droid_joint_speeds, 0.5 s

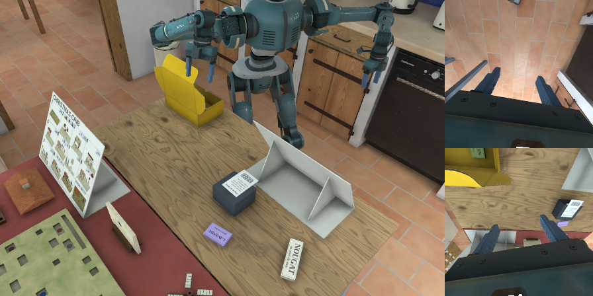R joints 123 87 -90 117 91 -114 73, 346 -445 1126, 19 -19 -96, 72 70 1, 85. L joints 93 81 -91 121 89 -88 56, 374 354 963, 8 0 -100, -27 96 -2, 75. Torso joints 386. Base. Camera 1436 -698 1816, -69 22 -69, 30 95 0

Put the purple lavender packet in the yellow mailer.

[0.00, 0.00, 0.00, 0.01, 0.00, 0.00, 0.00, 0.23, 0.00, 0.01, 0.00, 0.01, 0.00, 0.00, 0.00, 0.32, 0.000, 0.167, 0.015, 0.127]
